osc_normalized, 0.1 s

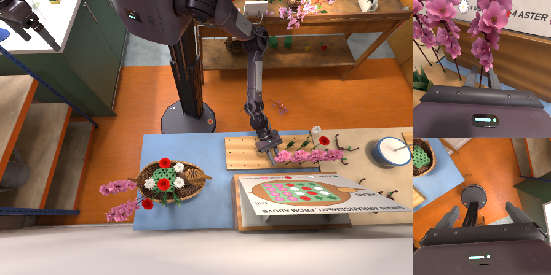R 402 -190 537, 0 -1 -100, 0 -100 1, 110. L 319 695 81, 59 71 -39, 75 -66 -6, 24. Base. Camera 659 493 960, -34 -16 -92, -39 92 -2

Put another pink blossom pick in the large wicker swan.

[0.000, 0.000, 0.000, 0.000, 0.000, 0.000, -1.00, 0.000, 0.000, 0.000, 0.000, 0.000, 0.000, 0.99, 0.000, 0.000, 0.000]
